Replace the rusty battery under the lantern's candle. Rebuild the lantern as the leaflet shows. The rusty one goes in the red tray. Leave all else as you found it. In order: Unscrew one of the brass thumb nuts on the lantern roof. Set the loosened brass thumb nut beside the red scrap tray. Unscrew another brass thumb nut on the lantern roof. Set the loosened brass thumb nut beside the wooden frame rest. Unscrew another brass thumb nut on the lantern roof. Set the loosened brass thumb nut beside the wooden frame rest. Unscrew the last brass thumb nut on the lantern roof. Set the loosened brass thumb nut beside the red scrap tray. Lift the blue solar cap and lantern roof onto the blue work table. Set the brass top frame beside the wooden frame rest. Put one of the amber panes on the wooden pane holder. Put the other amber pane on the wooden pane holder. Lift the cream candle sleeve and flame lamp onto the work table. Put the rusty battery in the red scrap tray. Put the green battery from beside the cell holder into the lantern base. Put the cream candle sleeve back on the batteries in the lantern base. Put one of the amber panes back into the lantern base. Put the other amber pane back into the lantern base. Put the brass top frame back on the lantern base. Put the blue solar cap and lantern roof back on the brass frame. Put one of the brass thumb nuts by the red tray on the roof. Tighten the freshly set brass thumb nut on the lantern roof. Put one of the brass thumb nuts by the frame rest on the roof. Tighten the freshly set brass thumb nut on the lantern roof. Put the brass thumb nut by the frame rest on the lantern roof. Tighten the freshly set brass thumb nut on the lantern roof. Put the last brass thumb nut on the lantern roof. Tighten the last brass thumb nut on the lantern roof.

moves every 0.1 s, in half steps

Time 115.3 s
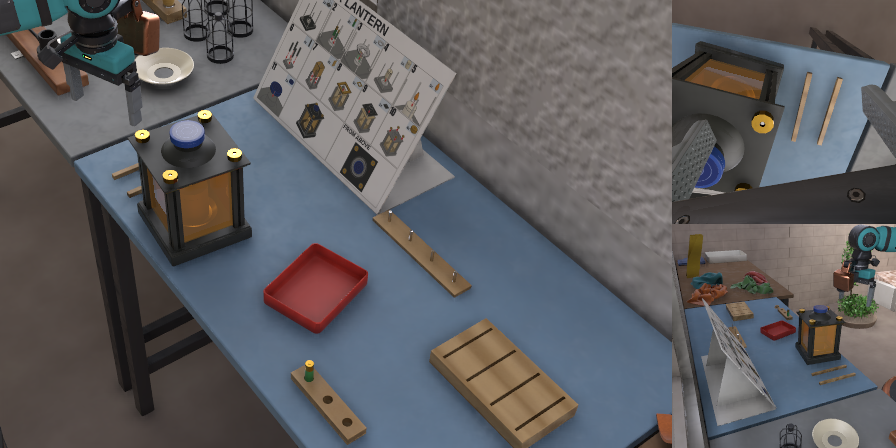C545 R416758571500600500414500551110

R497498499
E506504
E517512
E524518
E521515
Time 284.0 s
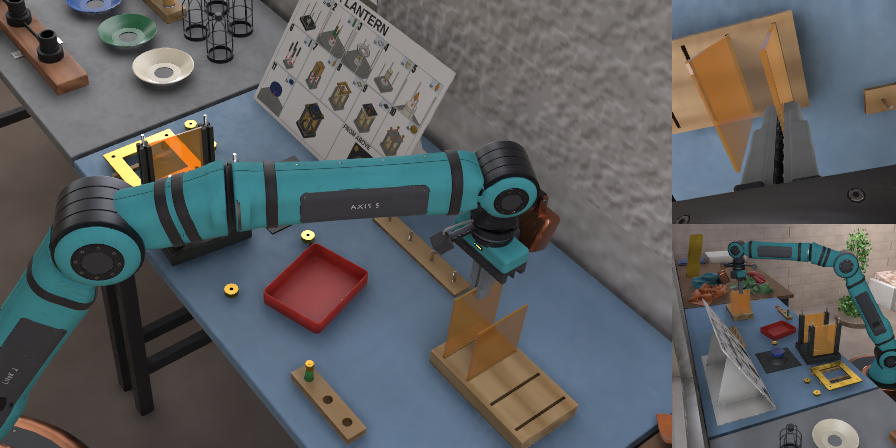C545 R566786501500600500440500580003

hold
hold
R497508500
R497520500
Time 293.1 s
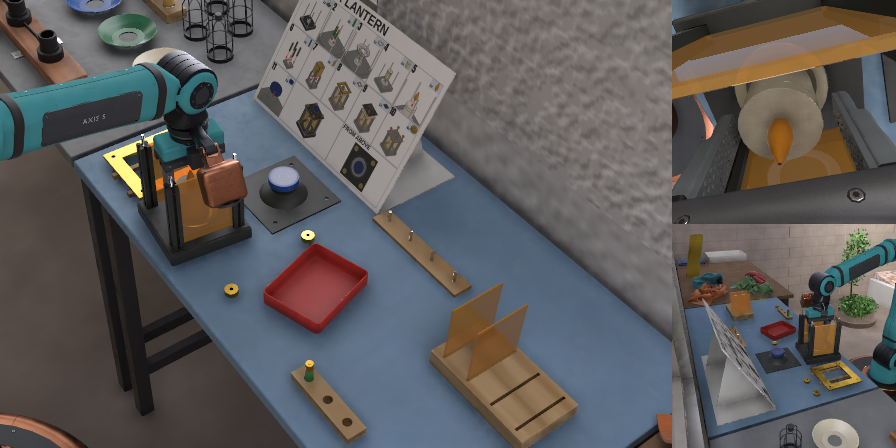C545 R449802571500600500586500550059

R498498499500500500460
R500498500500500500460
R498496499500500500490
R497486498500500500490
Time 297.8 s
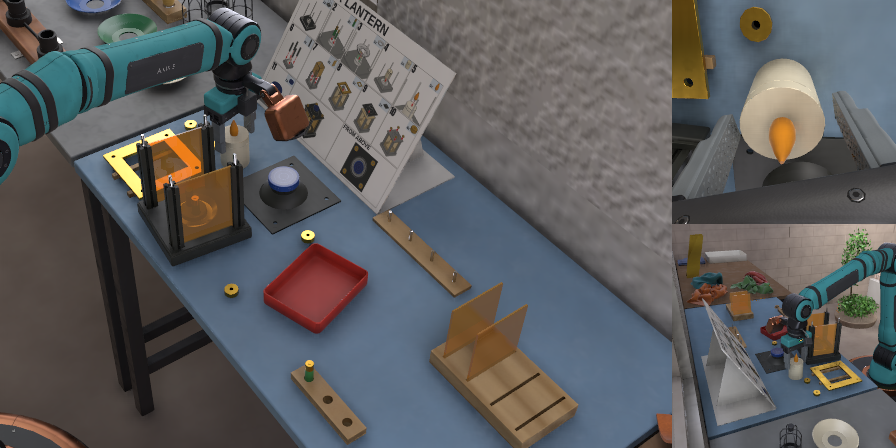C545 R464811616500600500562500578070

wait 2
R499494498
R499480498
R499460498
R497430500
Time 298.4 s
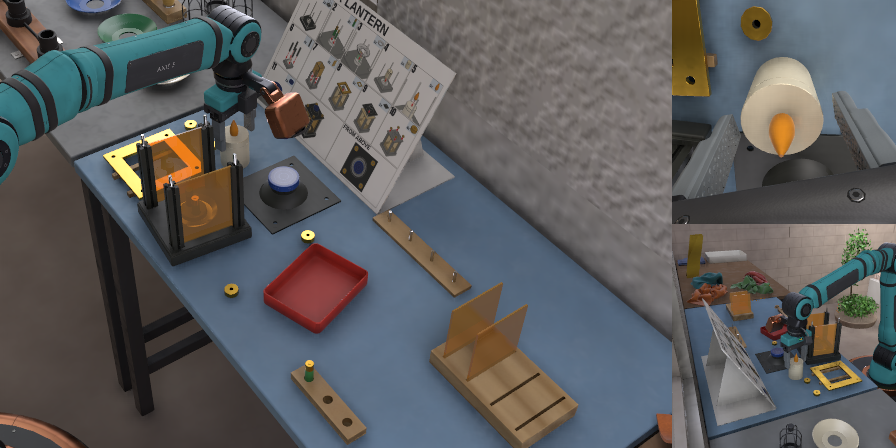C545 R464808616500600500562500578070

R498402497
R497376492500502500500
R494362482500504500500
R488362469500508500500
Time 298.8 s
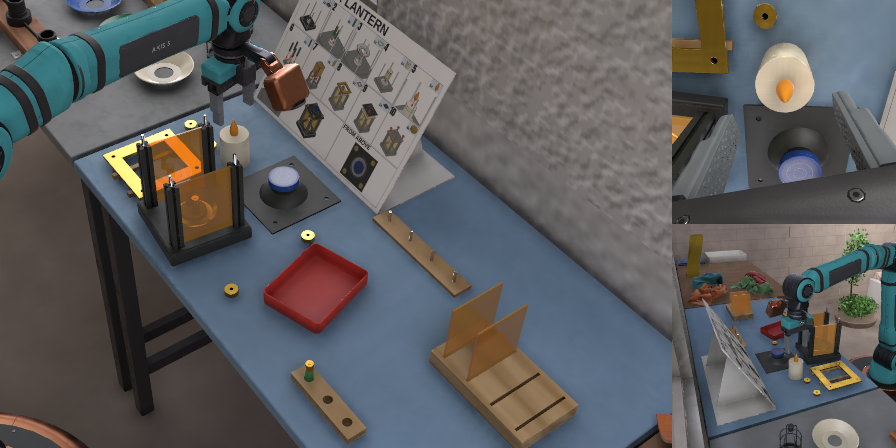C545 R463790615500600500563500578070

R481372451500510500500
R473392426500516500500
R466416405500520500500
R460446383500526500500
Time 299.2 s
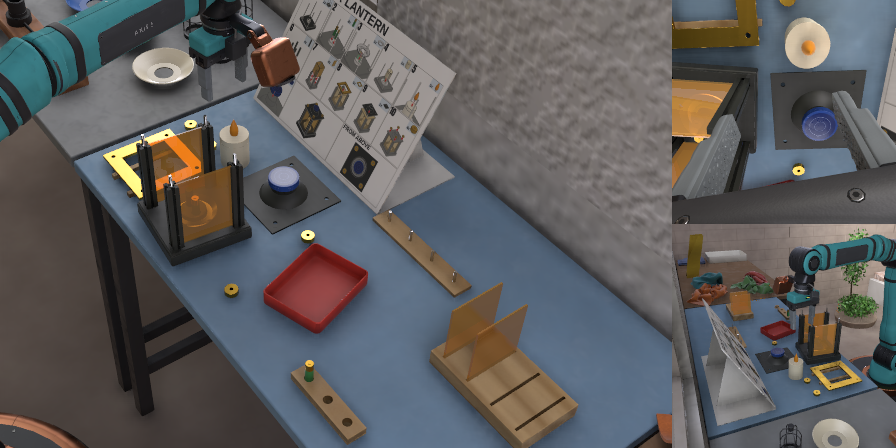C545 R460772605500600500569500573070

R455474369500528500500
R453506365500530500500
R455532371500530500500
R461556390499526502500
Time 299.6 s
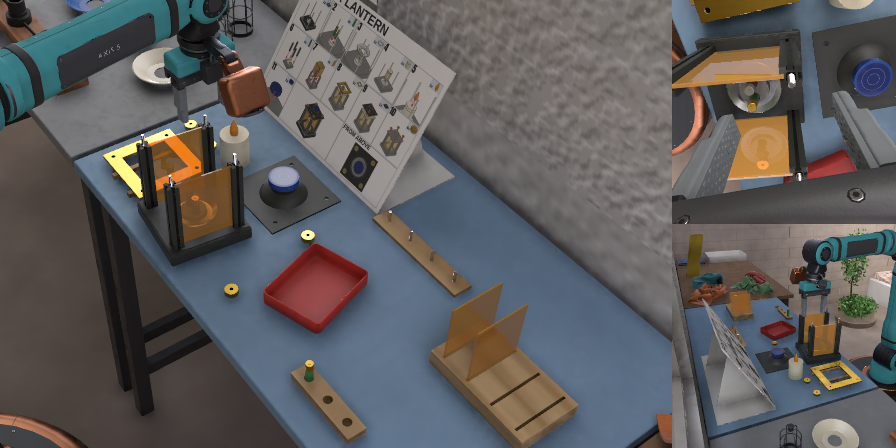C545 R453770584500600501580499560070

R469568412497522500500
R478564436497514501500
R485552457498510499500
R491530476
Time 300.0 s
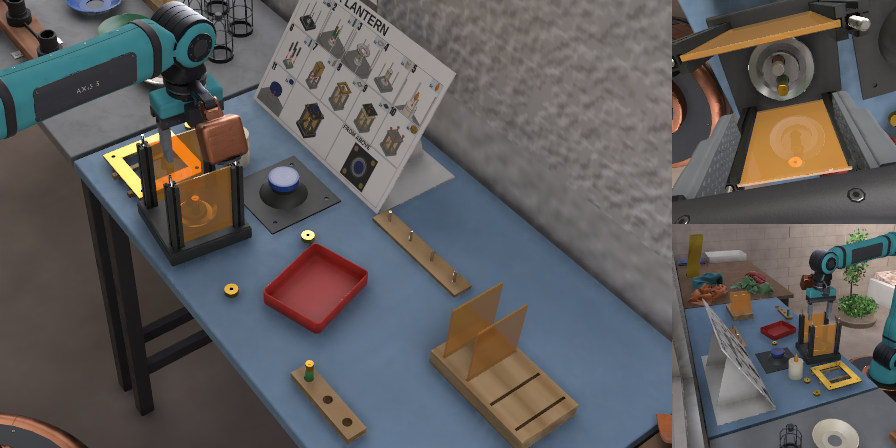C545 R449781571500600500586500551070

hold
hold
hold
R495516504500500500460
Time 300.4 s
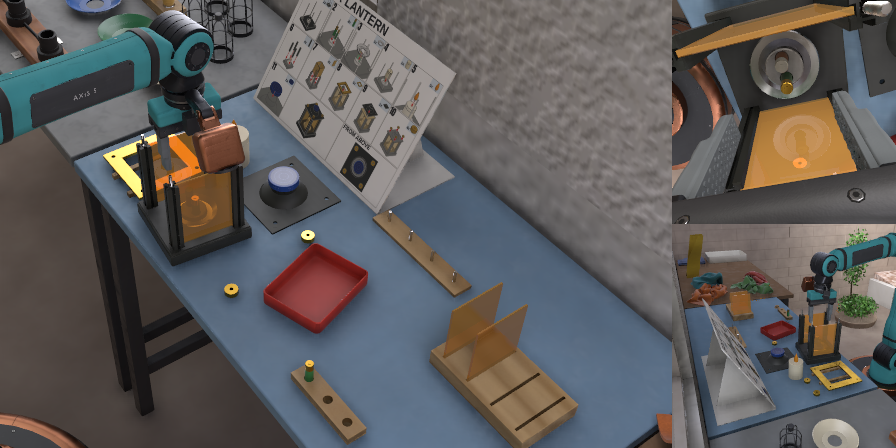C545 R448783570500600500586500550070

R492534509500500500460
R490564513500500500472
R489584515
R491594511
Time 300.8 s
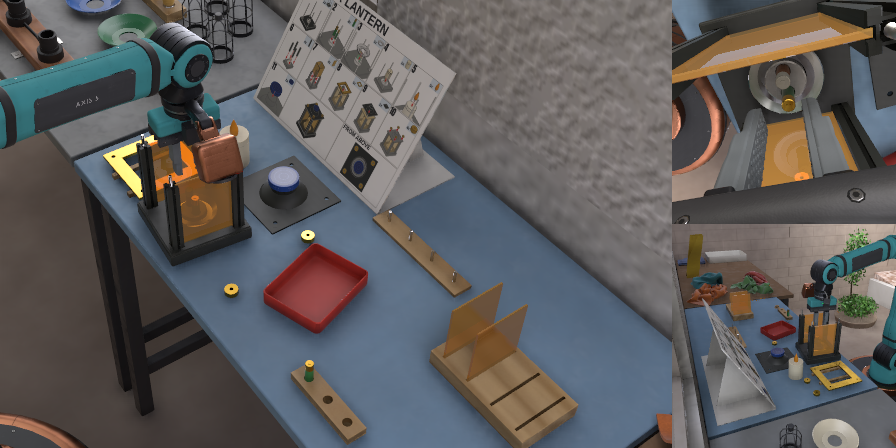C545 R447792572500600500586500550027

R494594506
R497578501
R498560499
R498534499
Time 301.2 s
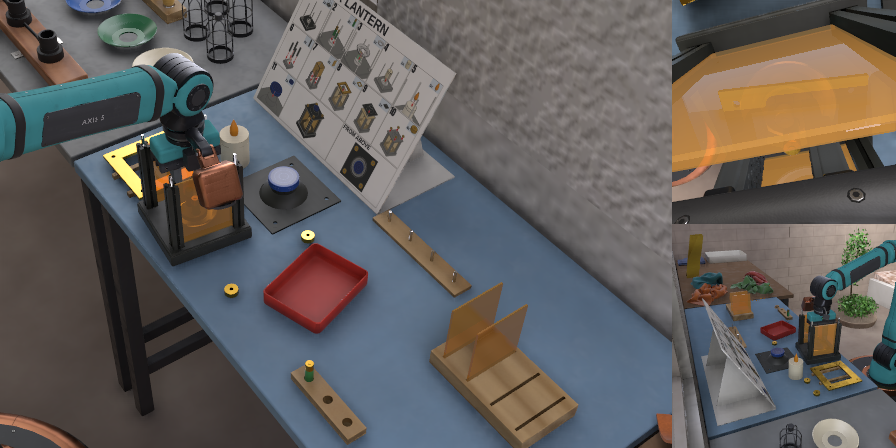C545 R447806573500600500586500550027

hold
hold
hold
R498498499500500500472
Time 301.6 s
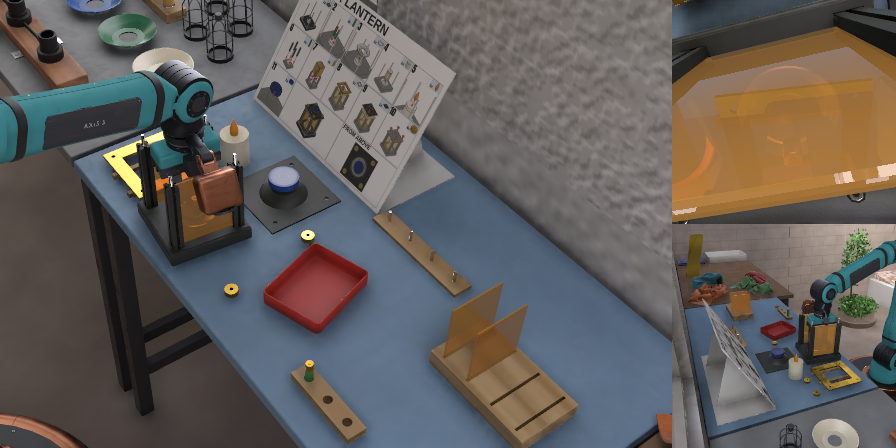C545 R447808573500600500586500550027

hold
hold
hold
R499494497
R499480497
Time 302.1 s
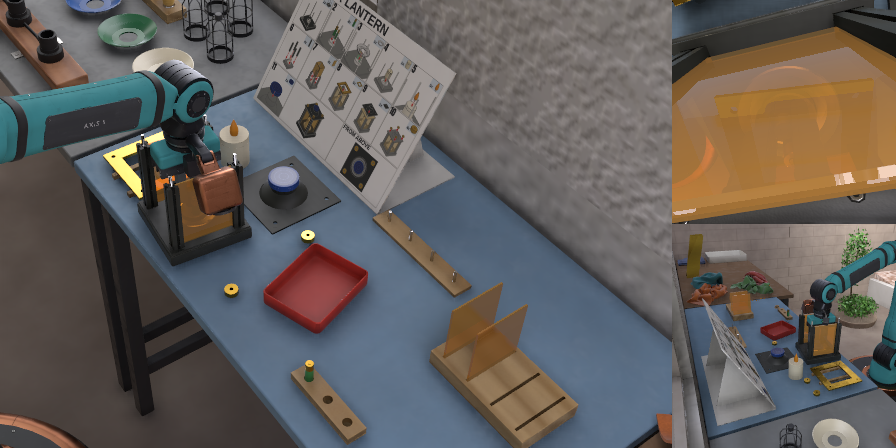C545 R447808573500600500586500550012

R498460499
R498428499
R498398499
R503376495
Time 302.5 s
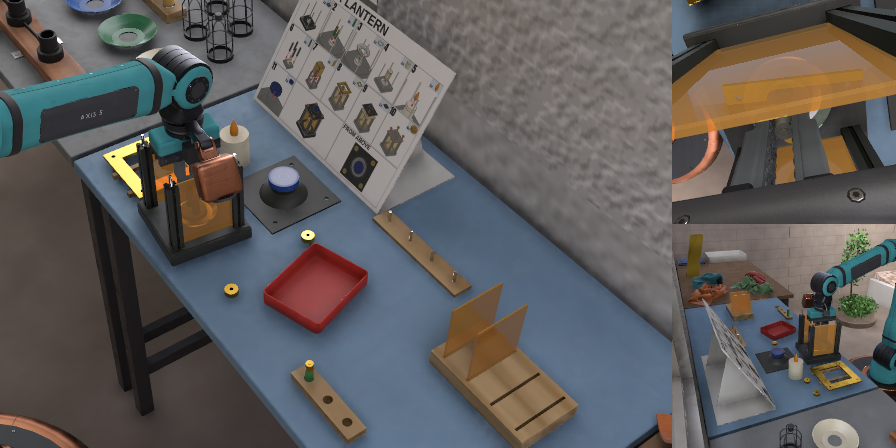C545 R447799573500600500586500550012

R509366492
R529366478500502500500
R547370463500504500500
R568380447500506500500
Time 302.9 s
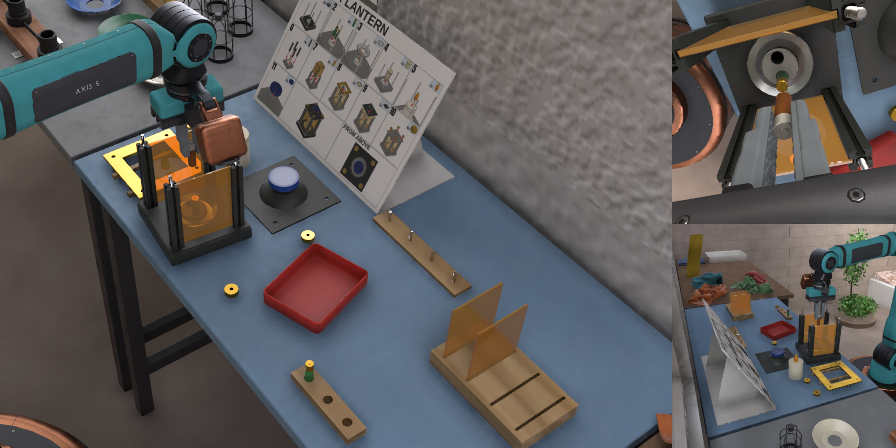C545 R451777570500600500587500550012

R580398440500506500500
R584432437500506500500
R585470437500506500500
R588512434498506499500
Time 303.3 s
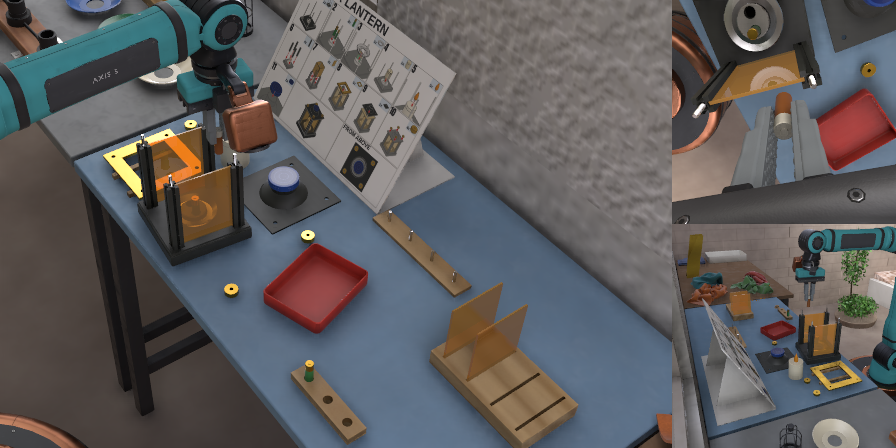C545 R462764562500600501588500547012

R594546430498506499500
R600572425498506499500
R601588426498506499500
R599594427
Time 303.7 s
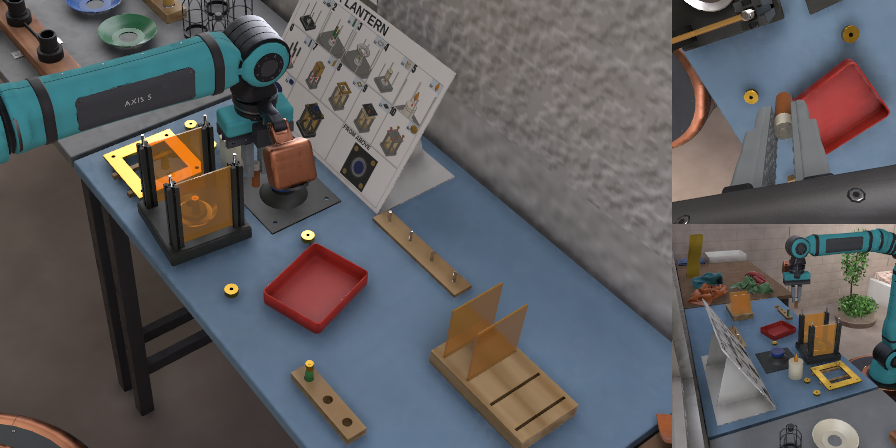C545 R480774549499600500590501544012

R596598427499504497500
R595602428
R591602430
R576606441
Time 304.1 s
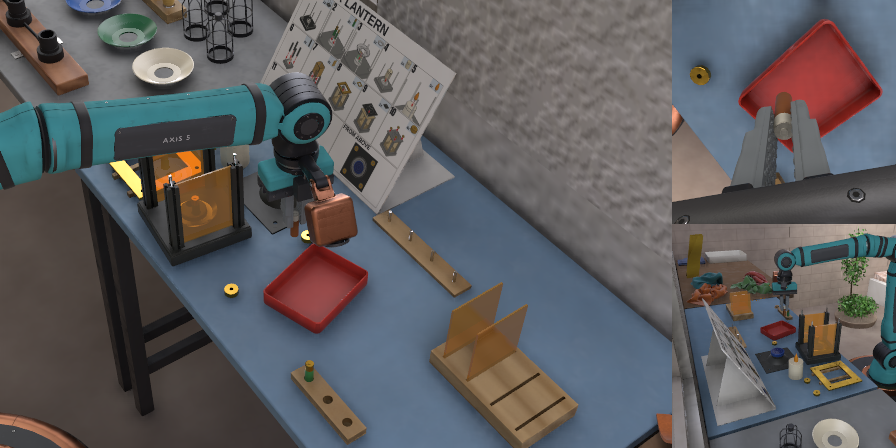C545 R496790538500600500591500542012

R558606457498502499500
R532602473
R515592487
R503576495501500498500
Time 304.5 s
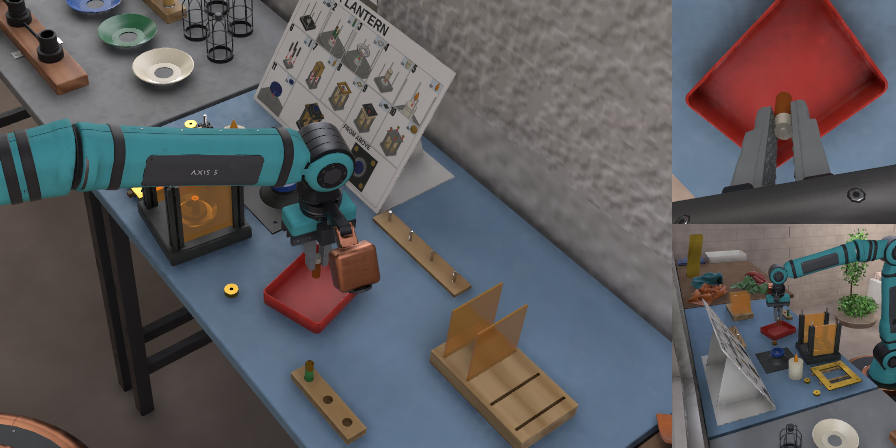C545 R504807532499600500591501542012

R499556497
R496534498
hold
hold
